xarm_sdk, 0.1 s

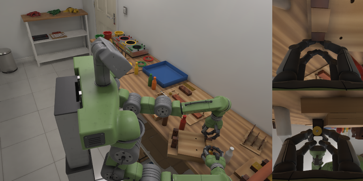R 576 -163 83, 46 82 -34, -88 48 -2, 24, tips 18 -21 146, 18 19 146, -18 10 145, -18 -11 145. L 633 -57 69, -1 1 -100, -89 46 1, 6, tips 18 11 144, 18 -11 145, -18 -4 146, -18 5 145. Base. Camera -41 -665 961, 25 76 -59, 96 -29 4
right.set_servo_cartesian([575.8, -163.4, 82.7, -176.5, 69.8, -115.5])
right.set_gripper_position(163)
right.move_thumb(18.5, -20.6, 146.1)
right.move_index(18.4, 19.5, 146.4)
right.move_middle(-18.4, 10.2, 144.7)
right.move_ring(-18.4, -10.5, 144.7)
left.set_servo_cartesian([632.8, -57.0, 68.9, 179.2, -0.1, -117.3])
left.set_gripper_position(42)
left.move_thumb(18.3, 11.1, 144.3)
left.move_index(18.4, -11.1, 144.8)
left.move_middle(-18.4, -3.9, 145.9)
left.move_ring(-18.4, 4.6, 145.5)
base.move(0.0, 0.0, 0.0)

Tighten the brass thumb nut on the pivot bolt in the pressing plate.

right.set_servo_cartesian([575.9, -163.4, 82.1, -167.7, 69.3, -107.2])
right.set_gripper_position(44)
right.move_thumb(18.5, -21.6, 146.1)
right.move_index(18.4, 20.5, 146.4)
right.move_middle(-18.4, 15.2, 146.7)
right.move_ring(-18.4, -15.5, 146.7)
left.set_servo_cartesian([633.4, -57.0, 69.4, 179.2, -0.1, -117.4])
left.set_gripper_position(0)
left.move_thumb(18.3, -27.0, 116.2)
left.move_index(18.4, 40.9, 93.8)
left.move_middle(-18.4, 48.1, 88.0)
left.move_ring(-18.4, -47.4, 89.6)
base.move(0.0, 0.1, 0.0)
